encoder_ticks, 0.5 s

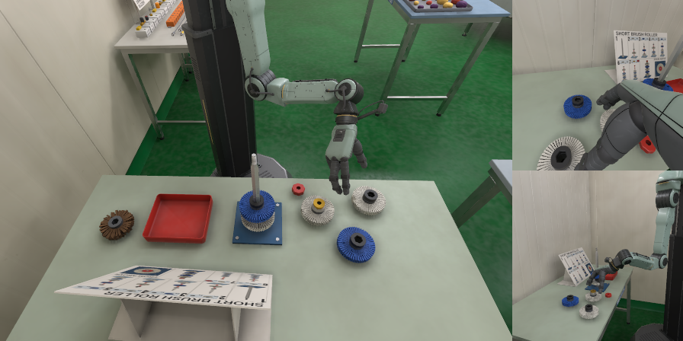R joints -19 3 107 -40 -86 101, 604 34 140, 48 10 -87, 22 -98 0, 115, tips 20 -13 147, 31 124 150, 8 126 150, -14 49 79. Torso joints 662. Base. Camera 867 -500 783, -55 36 -75, 58 81 -4
1834,2078,3264,1590,1074,3195,115,20,-13,147,31,124,150,8,126,150,-14,49,79,662,0,0,2048

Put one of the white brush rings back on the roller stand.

1773,2102,3148,1568,1118,3292,115,19,-13,147,31,125,149,8,126,150,-14,49,79,662,0,0,2048
